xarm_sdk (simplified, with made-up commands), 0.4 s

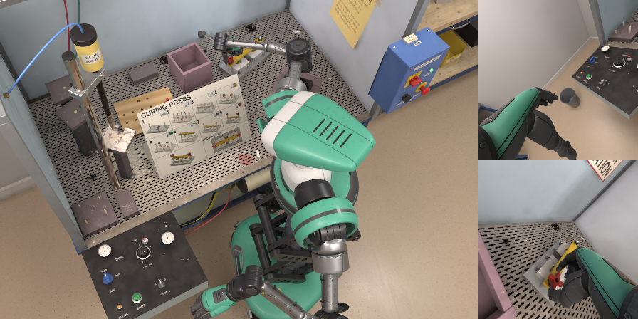R 93 -760 108, 0 -1 -100, -70 -72 0, 22, tips 15 21 125, 15 73 126, 7 44 74, -10 41 66, -21 39 59. L 410 314 254, 0 0 -100, -100 0 0, 96, tips 15 12 123, 21 -106 124, 4 -106 125, -13 -107 122, -28 -104 102. Base. Camera 490 709 1758, -16 -49 -86, -97 25 4
right.set_servo_cartesian([92.8, -759.8, 108.0, 179.8, -0.4, -44.2])
right.set_gripper_position(196)
right.move_thumb(14.8, 21.0, 124.8)
right.move_index(15.0, 72.6, 126.0)
right.move_middle(6.7, 43.7, 73.8)
right.move_ring(-10.0, 40.5, 66.0)
right.move_little(-21.1, 39.4, 59.1)
left.set_servo_cartesian([409.8, 314.0, 254.4, 180.0, 0.0, -90.0])
left.set_gripper_position(850)
left.move_thumb(15.0, 12.0, 123.1)
left.move_index(21.1, -105.7, 124.2)
left.move_middle(4.0, -106.2, 125.3)
left.move_ring(-12.6, -106.9, 121.5)
left.move_little(-28.2, -104.4, 102.2)
base.move(0.0, 0.0, 0.0)

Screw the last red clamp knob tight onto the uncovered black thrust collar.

right.set_servo_cartesian([131.0, -737.7, 141.1, 179.9, 0.1, -43.6])
right.set_gripper_position(0)
right.move_thumb(16.4, 38.1, 119.6)
right.move_index(17.3, 55.0, 120.4)
right.move_middle(6.2, 43.7, 72.6)
right.move_ring(-10.0, 40.5, 64.4)
right.move_little(-21.2, 39.5, 58.0)
left.set_servo_cartesian([409.8, 314.2, 254.4, 180.0, 0.0, -90.0])
base.move(0.0, 0.1, 0.0)
